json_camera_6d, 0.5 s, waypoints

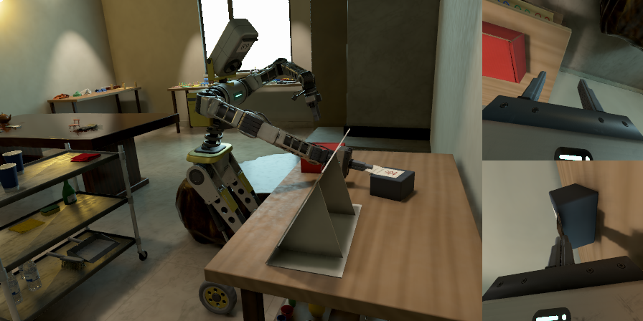R 471 28 1319, 87 23 -44, -4 91 40, 0. L 393 -222 1846, 32 93 19, 34 -30 89, 62. Base. Camera 537, -8 -95 -30
{"right": {"position": [0.471, 0.028, 1.319], "rotation": [-0.495, 0.334, -0.802, -0.039, 0.914, 0.404], "gripper": 0.000}, "left": {"position": [0.393, -0.222, 1.846], "rotation": [-0.883, 0.218, 0.416, 0.344, -0.301, 0.889], "gripper": 0.062}, "base": [0.000, 0.000, 0.000]}

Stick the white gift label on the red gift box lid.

{"right": {"position": [0.465, -0.002, 1.312], "rotation": [-0.495, 0.332, -0.803, -0.048, 0.913, 0.406], "gripper": 0.000}, "left": {"position": [0.394, -0.221, 1.846], "rotation": [-0.883, 0.218, 0.415, 0.344, -0.301, 0.889], "gripper": 0.062}, "base": [0.000, 0.000, 0.000]}
